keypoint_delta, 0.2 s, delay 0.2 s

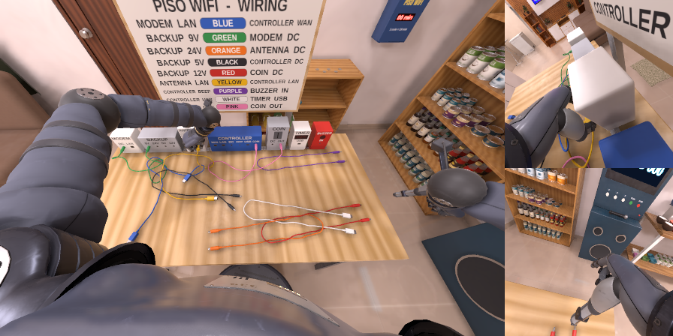R 500 460 225, 4 94 34, 99 0 -13, 72, tips 15 -12 123, 15 106 124, 6 43 74, -10 40 66, -21 39 60. L -250 569 531, 1 99 17, 100 -3 8, 10, tips 13 -34 123, 23 -59 125, 7 -60 125, -10 -43 56, -22 -42 51. Base. Head 13 54. Camera 623, 0 81 59, 100 0 0

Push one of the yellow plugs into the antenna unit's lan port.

R500501502505500500496500501t500500500i500500500m500500500r500500500l500500500 L501500506492499504512499505t506477491i499512495m499512494r500501500l500500500 B500500500
